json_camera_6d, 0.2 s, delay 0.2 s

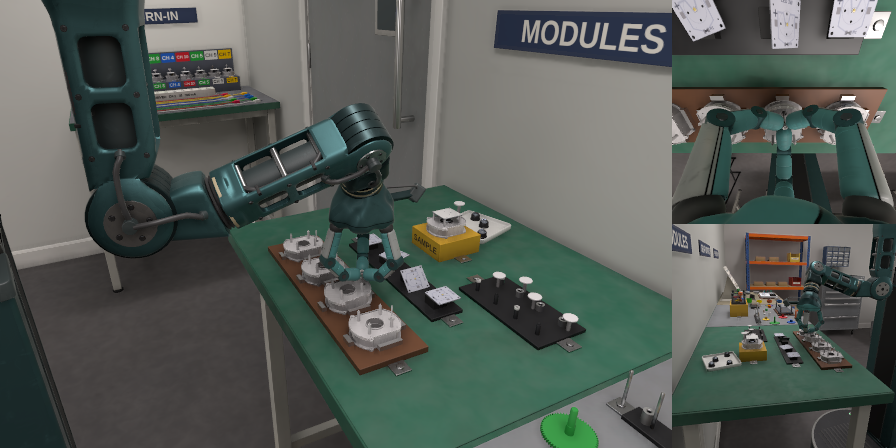R 39 80 739, 2 91 42, -9 42 -90, 5, tips 0 -10 137, 10 6 137, -10 6 137. Base. Camera 429, -2 -91 -42
{"arm": {"position": [0.039, 0.080, 0.739], "rotation": [0.996, 0.016, -0.092, -0.090, 0.421, -0.902], "gripper": 0.005, "thumb": [0.000, -0.010, 0.137], "index": [0.010, 0.006, 0.137], "middle": [-0.010, 0.006, 0.137]}, "base": [0.000, 0.000, 0.000]}

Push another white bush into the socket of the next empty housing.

{"arm": {"position": [0.039, 0.080, 0.739], "rotation": [0.996, 0.016, -0.092, -0.090, 0.421, -0.902], "gripper": 0.000, "thumb": [0.000, -0.008, 0.135], "index": [0.006, 0.004, 0.134], "middle": [-0.006, 0.004, 0.134]}, "base": [0.000, 0.000, 0.000]}
